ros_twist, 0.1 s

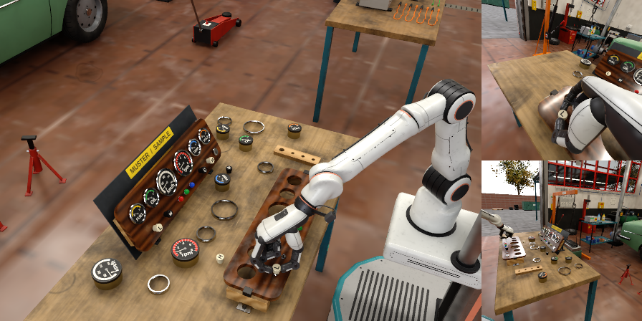R 458 540 69, -17 32 -93, 89 46 0, 8, tips 25 45 154, 26 84 157, 9 64 89, -14 61 79, -32 60 72. Base. Camera 256 1339 1114, 29 -73 -62, -92 -39 3

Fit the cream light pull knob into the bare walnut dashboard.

twist: {linear: {x: 0.002, y: 0.003, z: -0.006}, angular: {x: 0.00, y: 0.00, z: 0.00}}
gripper: {position: 0.000}
thumb: {thumb_x: 0.000, thumb_y: 0.000, thumb_z: 0.000}
index: {index_x: 0.000, index_y: 0.000, index_z: 0.000}
middle: {middle_x: 0.000, middle_y: 0.000, middle_z: 0.000}
ring: {ring_x: 0.000, ring_y: 0.000, ring_z: 0.000}
little: {little_x: 0.000, little_y: 0.000, little_z: 0.000}
cmd_vel: {linear: {x: 0.000, y: 0.000}, angular: {z: 0.00}}
